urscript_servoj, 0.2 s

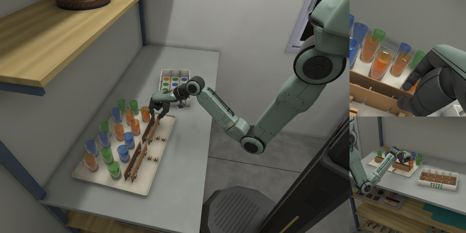R joints -11 5 119 15 -76 -5, 591 182 93, 15 22 -96, 91 34 22, 4, tips 20 40 149, 21 73 150, 8 53 89, -13 48 79. Torso joints 632. Base. Camera -2 673 817, 50 -52 -69, -72 -70 1
servoj([-0.1901, 0.0890, 2.0747, 0.2609, -1.3187, -0.0821])
rq_move(246)
set_thumb([0.020, 0.040, 0.149])
set_index([0.021, 0.073, 0.150])
set_middle([0.008, 0.053, 0.089])
set_ring([-0.013, 0.048, 0.079])
set_torso([0.632])
set_base([0.000, 0.000, 0.0000])

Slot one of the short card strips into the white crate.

servoj([-0.2575, 0.0531, 2.0993, 0.2210, -1.2805, -0.0132])
set_thumb([0.020, 0.039, 0.149])
set_index([0.022, 0.073, 0.150])
set_ring([-0.013, 0.049, 0.079])
set_base([0.000, 0.000, 0.0001])
